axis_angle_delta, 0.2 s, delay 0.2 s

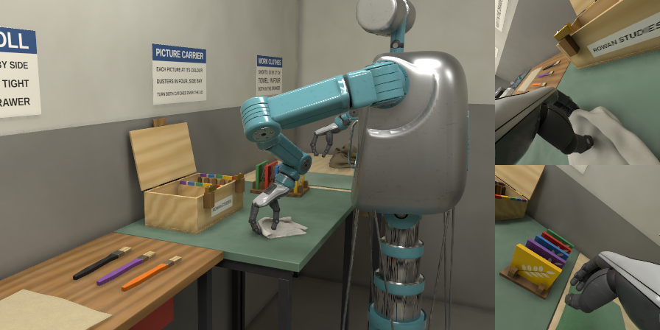R 393 -470 153, 12 13 -99, 99 -6 11, 17, tips 15 31 125, 21 63 126, 4 62 125. L 379 155 17, -2 -3 -100, -62 -78 4, 39, tips 15 -19 124, 21 -72 126, 4 -73 125. Base. Camera -145 1436 465, 41 -89 -18, -91 -42 1

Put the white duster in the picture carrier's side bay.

right position: 0.0 0.0 0.0; gripper: 1.7; thumb: 0.0 -0.1 0.0
left position: -0.4 -0.4 -0.2; rotation: 0.96 0.23 -0.15 0.3; gripper: 2.6; thumb: 0.0 -0.6 0.0; index: 0.0 0.9 0.0; middle: 0.0 0.8 0.0
base: 0.0 0.0 0.0
